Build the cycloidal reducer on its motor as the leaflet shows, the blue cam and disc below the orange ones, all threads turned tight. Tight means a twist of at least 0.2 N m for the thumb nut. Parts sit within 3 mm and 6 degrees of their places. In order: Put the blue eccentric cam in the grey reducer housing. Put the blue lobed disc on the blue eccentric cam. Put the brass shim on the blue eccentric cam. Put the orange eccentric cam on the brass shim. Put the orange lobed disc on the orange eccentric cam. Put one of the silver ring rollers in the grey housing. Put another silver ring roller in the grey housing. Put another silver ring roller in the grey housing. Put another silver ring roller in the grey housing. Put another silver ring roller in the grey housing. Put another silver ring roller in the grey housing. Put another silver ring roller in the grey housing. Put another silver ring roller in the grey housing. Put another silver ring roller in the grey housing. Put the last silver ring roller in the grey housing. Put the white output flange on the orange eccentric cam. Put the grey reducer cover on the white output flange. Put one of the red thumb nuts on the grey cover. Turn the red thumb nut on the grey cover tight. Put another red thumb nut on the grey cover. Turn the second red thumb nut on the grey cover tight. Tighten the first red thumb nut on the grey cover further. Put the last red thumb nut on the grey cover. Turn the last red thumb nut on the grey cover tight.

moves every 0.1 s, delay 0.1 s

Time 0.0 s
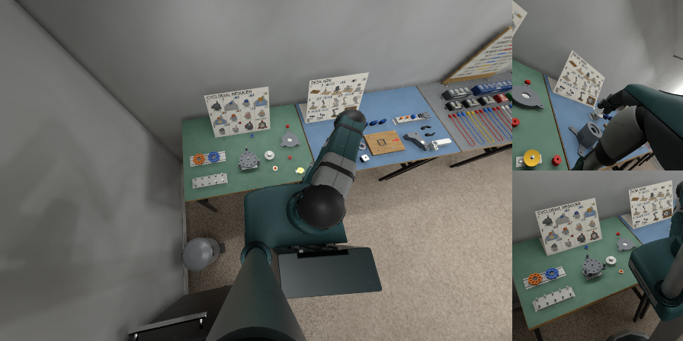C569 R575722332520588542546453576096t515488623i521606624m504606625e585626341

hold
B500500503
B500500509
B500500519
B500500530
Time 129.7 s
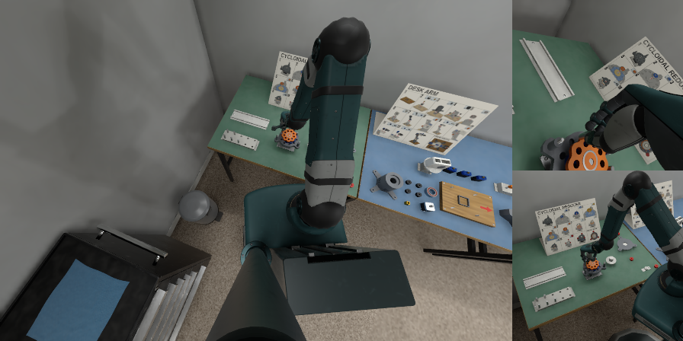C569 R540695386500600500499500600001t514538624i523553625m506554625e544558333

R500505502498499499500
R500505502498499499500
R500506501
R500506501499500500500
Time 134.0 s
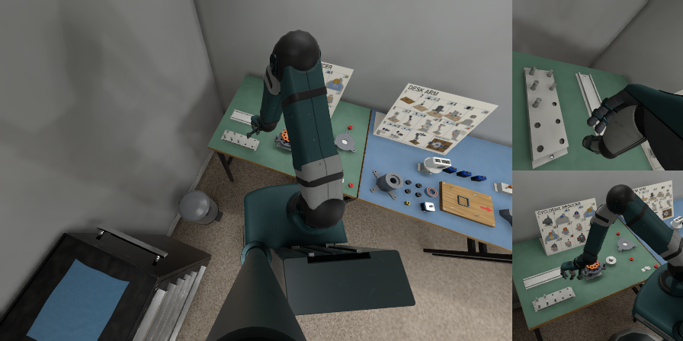C569 R501701384501600500467500594015t515532624i524562625m506561625e522564334

R448520496500490501500
R457525496500492501500
R473528497
R487529498500498501500
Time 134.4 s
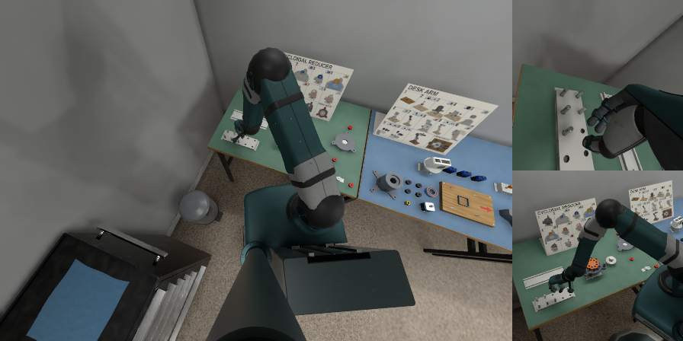C569 R480709383501600500453500589014t515532624i524562625m506561625e510573335

R496525499
R499521499
R500512500
R500505500
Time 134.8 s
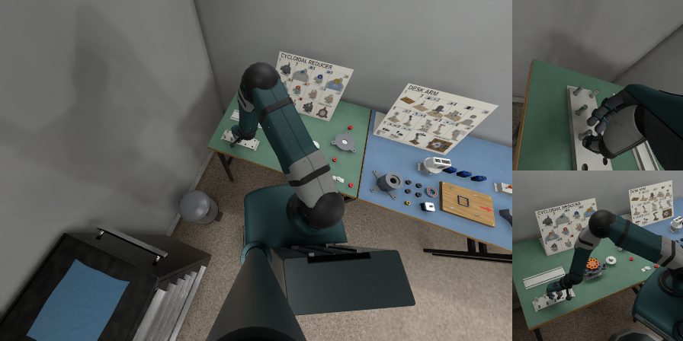C569 R477720383500600500452500588014t515532624i524562625m506561625e506582337

hold
hold
Rt500505500i500495500m500495500
hold
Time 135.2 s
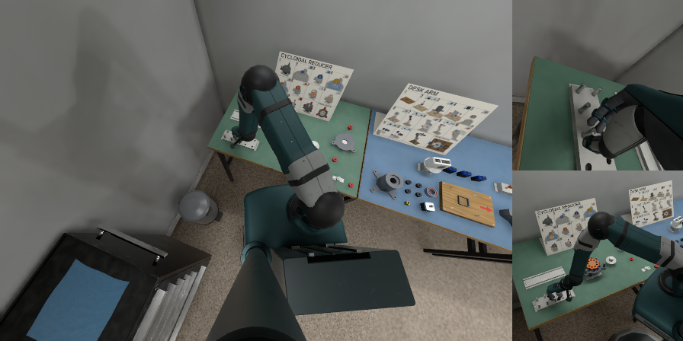C569 R477721383500600500452500588014t515532624i524561625m506561625e506584338

Rt500505500i500495500m500495500
Rt500505500i500495500m500495500
Ri500495500m500495500
Rt500501500m500499500
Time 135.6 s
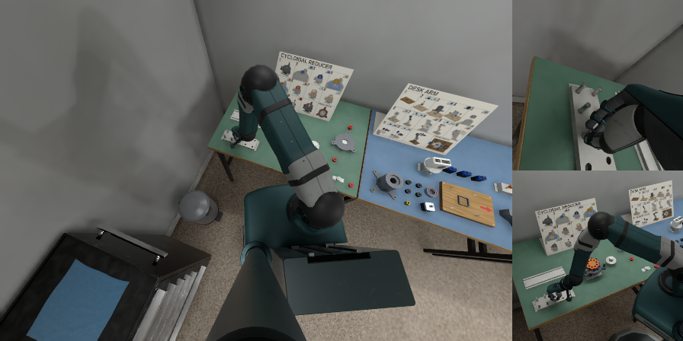C569 R477721383500600500452500588003t515537625i524555626m506555626e506584338

Rt500504498i499498499m500499498
Rt501509496i499498498m500497497
Rt501507497m500497498
Rt500505499i499497499m500497499
